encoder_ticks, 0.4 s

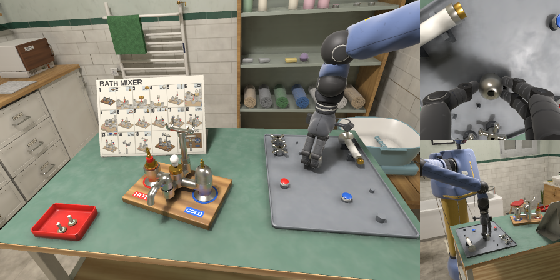R joints 105 55 -125 106 -66 2 21, 712 -424 32, 1 0 -100, -47 88 0, 43, tips 0 -34 176, 15 33 178, -15 32 178. Torso joints 706. Base. Camera 227 148 552, 78 -31 -54, -40 -92 -6
3246,2677,629,3250,1295,2070,2281,43,0,-34,176,15,33,178,-15,32,178,706,0,0,2048

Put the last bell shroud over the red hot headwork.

3251,2678,631,3253,1290,2072,2283,25,0,-19,173,15,19,175,-15,20,176,706,0,0,2048
